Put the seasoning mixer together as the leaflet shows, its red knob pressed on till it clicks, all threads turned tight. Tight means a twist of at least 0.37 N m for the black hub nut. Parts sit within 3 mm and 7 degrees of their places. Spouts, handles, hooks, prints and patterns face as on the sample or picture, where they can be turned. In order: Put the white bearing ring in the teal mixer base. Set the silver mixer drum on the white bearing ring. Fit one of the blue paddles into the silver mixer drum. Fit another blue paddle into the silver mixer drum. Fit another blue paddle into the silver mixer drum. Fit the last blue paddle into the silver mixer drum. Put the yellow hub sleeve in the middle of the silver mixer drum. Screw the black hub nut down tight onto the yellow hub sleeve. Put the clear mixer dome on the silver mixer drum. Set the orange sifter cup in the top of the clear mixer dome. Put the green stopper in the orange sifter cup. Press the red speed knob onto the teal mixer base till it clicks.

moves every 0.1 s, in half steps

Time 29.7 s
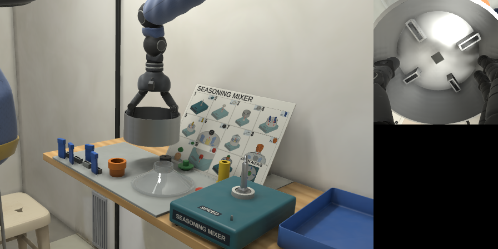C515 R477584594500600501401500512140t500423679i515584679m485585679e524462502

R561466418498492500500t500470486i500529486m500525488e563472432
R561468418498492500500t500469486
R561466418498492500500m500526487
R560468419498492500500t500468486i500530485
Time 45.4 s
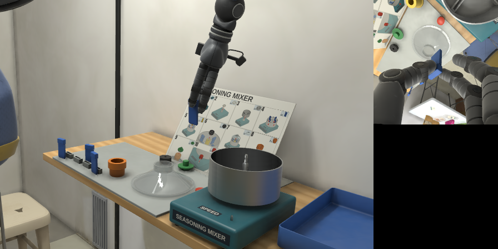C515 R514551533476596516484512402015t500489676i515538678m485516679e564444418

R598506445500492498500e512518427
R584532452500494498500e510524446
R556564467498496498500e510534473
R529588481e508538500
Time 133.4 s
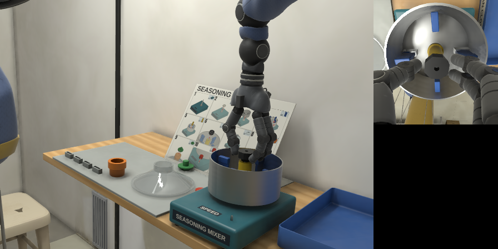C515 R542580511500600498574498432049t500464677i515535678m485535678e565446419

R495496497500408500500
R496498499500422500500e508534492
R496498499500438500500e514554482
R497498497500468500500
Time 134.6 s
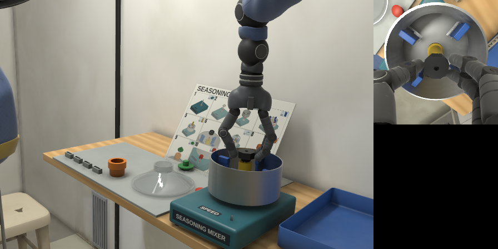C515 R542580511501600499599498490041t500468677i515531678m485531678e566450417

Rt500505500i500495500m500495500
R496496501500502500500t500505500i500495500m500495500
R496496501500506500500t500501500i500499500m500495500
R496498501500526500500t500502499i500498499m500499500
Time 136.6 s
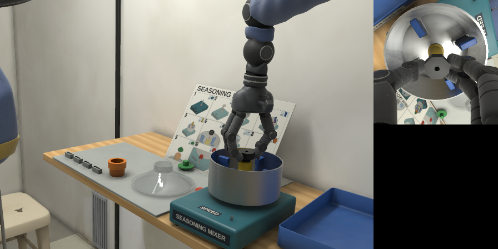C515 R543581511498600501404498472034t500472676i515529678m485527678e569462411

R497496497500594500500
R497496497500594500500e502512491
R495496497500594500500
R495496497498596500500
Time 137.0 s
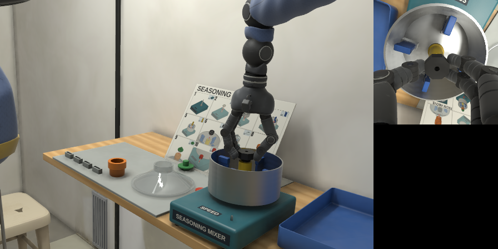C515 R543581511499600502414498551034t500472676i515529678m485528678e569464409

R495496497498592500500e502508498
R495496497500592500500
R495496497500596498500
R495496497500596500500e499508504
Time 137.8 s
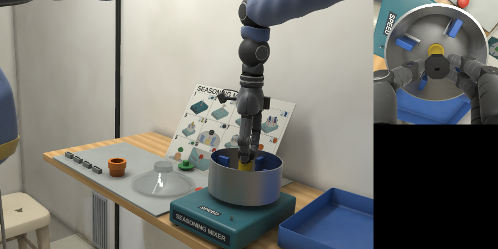C515 R543581511502600501538498592034t500472676i515529678m485528678e569467410

R494496499500584500500e498486509
R496496499500570500500
R496496499500544500500e499494504
R496496499500518500500
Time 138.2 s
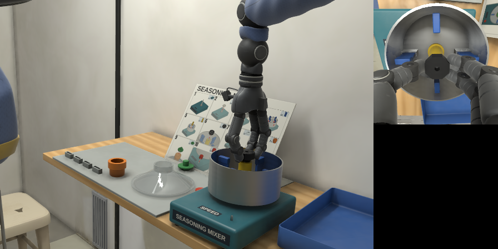C515 R542581511502600501573498568034t500472676i515529678m485528678e569465411

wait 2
Rt500507498i500494499m500494499
Rt500501500i500499500m500499500
Rt500499500i500501500m500501500
R498496498500498500500t500497500i500502500m500502500
Rt500496500i500503500m500503500
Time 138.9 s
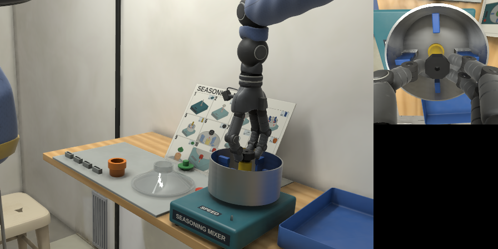C515 R542581511502600501573498568038t500470677i515531678m485529678e569465411

R498498498500496500500t500494500i500505500m500506500
R498498498500474500500t500495500i500505500m500507500
R498496498500446500500i500502500m500504500e500498498
R498496498500424500500m500501500
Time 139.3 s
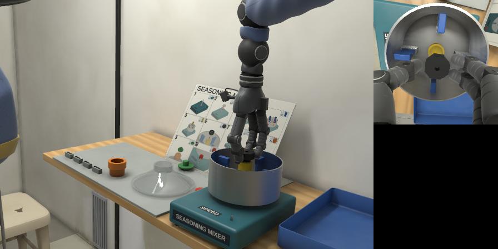C515 R542581510502600501558498582049t500464677i515536678m485536678e569465411

R498496498500412500500t500499500e499492496
R498498498500406500500
R500496500500408500500
R500496500500408500500e500494498
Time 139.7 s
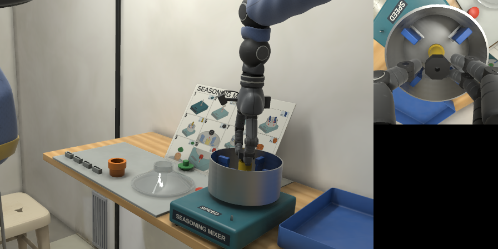C515 R543581510501600502493498600050t500464677i515535678m485535678e569463410

R500496500500408500500
R498496500502408500500
R498496498502406500500e498494500
R498496498500404500500
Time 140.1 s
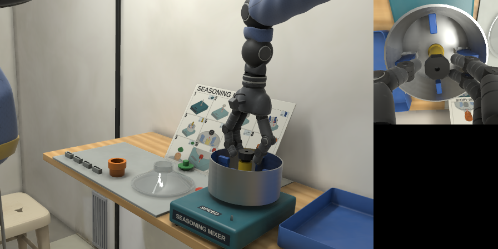C515 R543581510499600502430498571050t500463677i515535678m485535678e569461410

R498496500500406500500
R498498500500406500500e499490504
R498498502500406500500
R498496502502406500500
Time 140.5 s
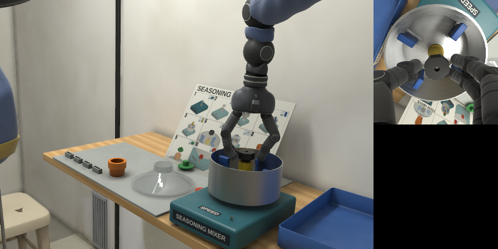C515 R543581511498600501400498507050t500463677i515535678m485535678e568459411

R498496500500406500500e498490509
R498496500500404500500
R496496501502406498500
R494496501502404500500e496488511
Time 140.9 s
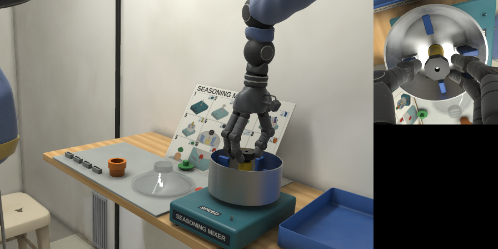C515 R543581511498600500420498440050t500463677i515535678m485535678e568457413

R494496501500404500500
R496496501500404500500
R496496499500406500500e496486511
R496496499500404500500
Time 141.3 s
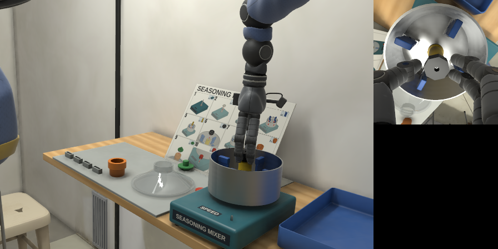C515 R543581512498600498480498402050t500463677i515535678m485535678e567453416

R494496499500404500500
R496498499500406500500e496490511
R496498499502406500500
R496496499502404500500
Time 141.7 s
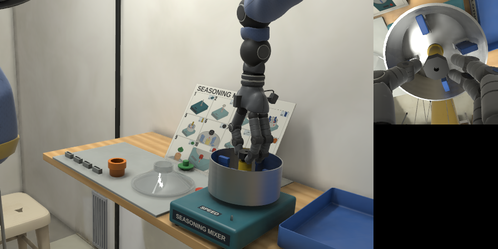C515 R543581512500600498550498413050t500463677i515535678m485535678e566450418

R495496497500404500500e497486505
R495496497500406500500
R496496499500408500500
R495498497500420500500e505518493
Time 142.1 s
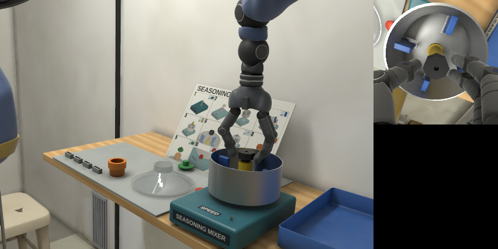C515 R542581511501600498595498468050t500463677i515535678m485535678e565447419

R495496497500438500500
R497498497500468500500
hold
hold
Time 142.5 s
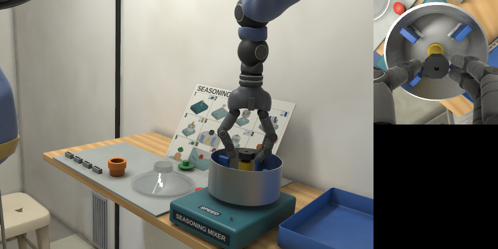C515 R542581511501600499600498496050t500463677i515535678m485535678e566449418

R496496501500500500500t500505500i500495500m500495500
hold
Rt500505500i500494500m500495500
Rt500505500i500494500m500495500
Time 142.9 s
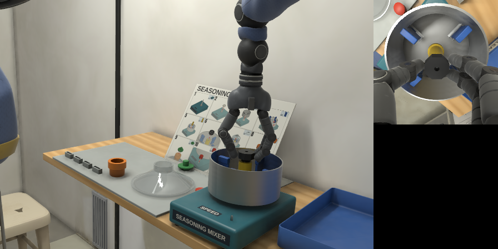C515 R542581511501600499600499496040t500468677i515531678m485531678e566449418

Rt500505500i500494500m500495500
R498496498500506500500t500502500i500500499m500495500
R496496499500528498500t500502499i500497499m500499499
R496498499500554498500t500507498i500494498m500496499
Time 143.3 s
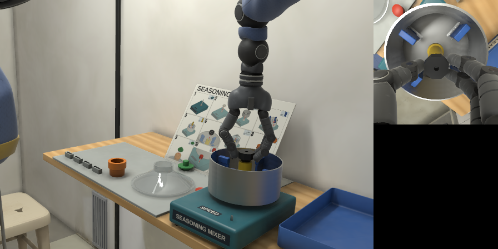C515 R542581511502600498599498487037t500470677i515530678m485528678e566449418

R498498500500578500500t500511497i500490498m500493498
R498496500500592500500t500511497m500492498e505518495
R498496500500596500500t500512496i500490497m500492497
R498498500500596500500e505516493
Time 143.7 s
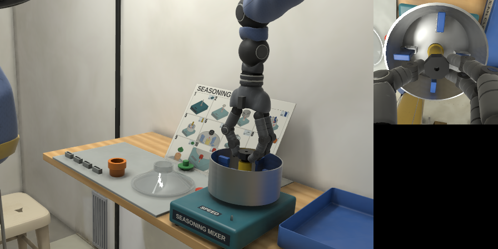C515 R542581511500600498571498430034t500471677i515528678m485527678e567453417

R500496500500598498500i500490497m500492498
R500496500500596498500
R500496498500598500500e503516493
R500496498500598500500
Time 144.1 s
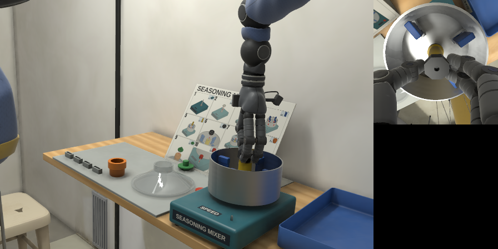C515 R543581512499600498505498400034t500471676i515528678m485527678e567456416

R500496498500598500500
R500496498500596498500e505516487
R500496498500596498500
R498496498500596500500e502512491
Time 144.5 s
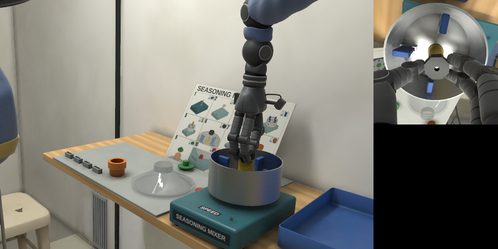C515 R543581511498600499437498423034t500472676i515528678m485527678e568459414

R499496496500596500500
R497496497500594500500
R497496497500594498500e504512489
R497496497500594498500
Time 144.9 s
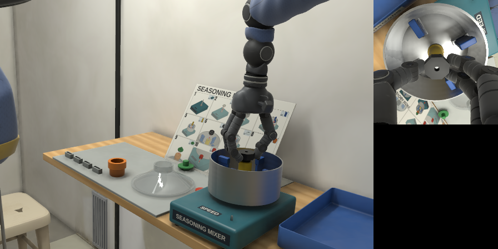C515 R543581511498600501401498484034t500472676i515528678m485527678e569461411

R497496497500594500500
R497496497500594500500e502512491
R497496497500592500500
R495496497500592500500
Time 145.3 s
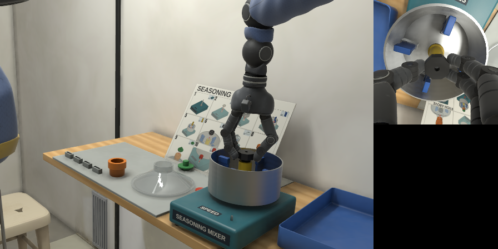C515 R543581511499600502414498552034t500472676i515529678m485528678e569464409

R495496497500592500500e500508500
R495496497500594500500
R495496497500594500500
R495496497498594500500e499506506
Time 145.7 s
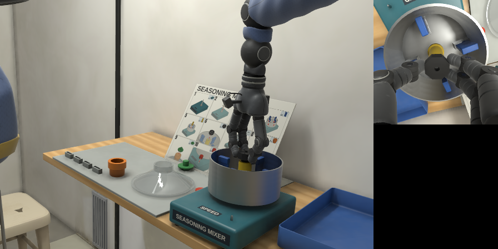C515 R543581511500600503469497595034t500472676i515529678m485528678e569466409

R496496499498592500500
R494496499500594498500
R494496499500592498500e500508508
R496496499500592500500
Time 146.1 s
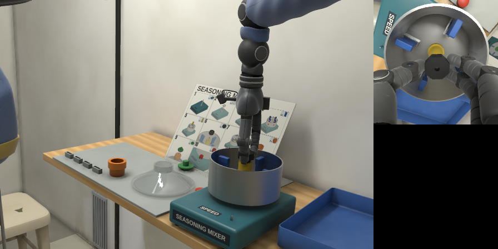C515 R542581511502600501538498592034t500472676i515529678m485528678e569467410

R496496499500584500500e498486509
R496496499500574500500e495478515
R496496501500550500500
R498496498500520500500
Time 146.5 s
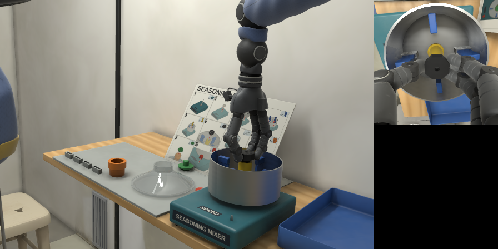C515 R542581511502600500580498560034t500472676i515529678m485528678e569464412

R498496498t500508498i500491498m500493498
Rt500507498i500492498m500494498
hold
Rt500504499i500496499m500497499
Rt500500499i500501500m500501500
Rt500499500i500502500m500502500
Rt500497500i500503500m500503500
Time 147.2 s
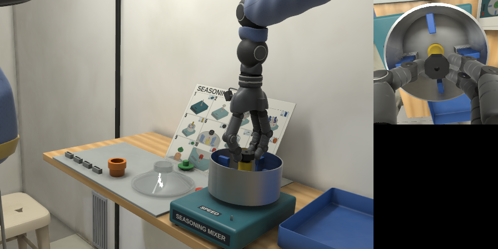C515 R542581511502600500581498559037t500470676i515530678m485529678e569464412

R496496499500498500500t500496500i500504500m500504500
Rt500494500i500506500m500506500
R498496498500480500500i500504500
R498496498500452500500i500502500
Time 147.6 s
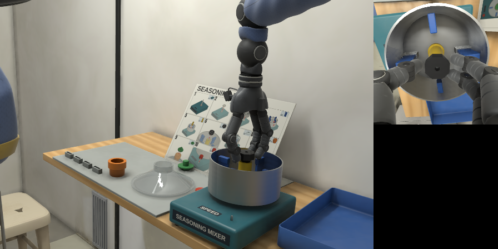C515 R542581511502600500577498564048t500464676i515535678m485534678e569464412

R498498498500430500500m500501500e501496494
R498498498500416500500i500499500
R500496498500408500500e499494496
R500496498500406500500
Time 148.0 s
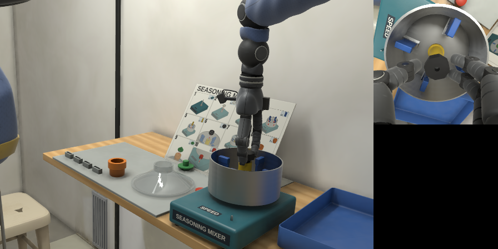C515 R542581511501600501527498596049t500464676i515535678m485535678e569463411

R500496498500406500500
R500498498500408500500e501494494
R500498500500406500500
R498496500500406500500e498490502
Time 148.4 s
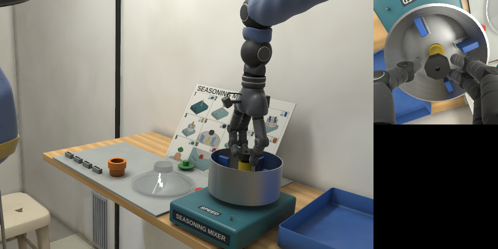C515 R543581511500600502457498590049t500464676i515535678m485535678e569461410

R498496498500406500500
R498496500500406500500
R498496500500406500500e499492504
R498496500502406500500
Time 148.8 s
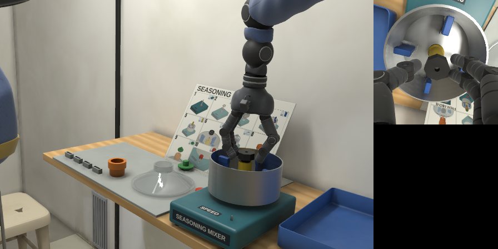C515 R543581511498600501408498540049t500464676i515535678m485535678e568459411

R498496500502408500500
R498498500500408500500e498490509
R497496503500406500500
R497496503500404500500
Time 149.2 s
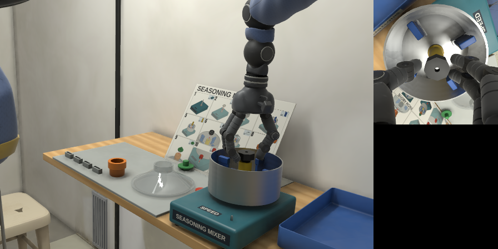C515 R543581511497600501405498470049t500464676i515535678m485535678e568456413

R496496501500408498500e497488513
R496498501500406500500
R496496499500404500500e496486511
R496496499500412500500
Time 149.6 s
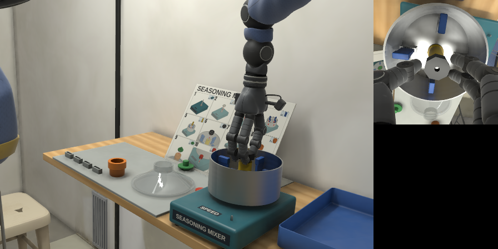C515 R543581511498600499448498415049t500464676i515535678m485535678e567453415

R496496499500424500500
R496498501500448500500e498494509
hold
hold
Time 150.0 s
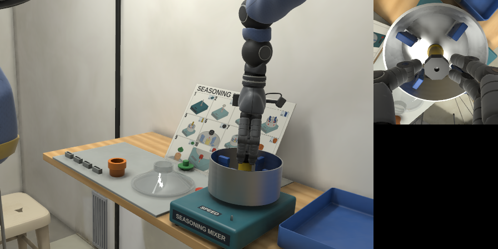C515 R543581512498600498485498401049t500464676i515535678m485535678e566451417

R498496498502500500500i500499500
Rt500504500i500495500m500495500
hold
Rt500504500i500495500
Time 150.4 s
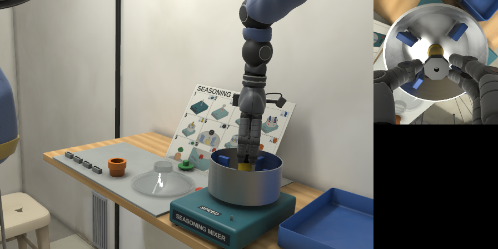C515 R543581512498600499485498401043t500466676i515532678m485532678e567451416

Rt500504500i500495500m500495500
R496496499500502500500t500504500i500495500
R496496499500506500500t500504500i500499500m500495500
R498496498500528500500t500501500i500498499m500499500
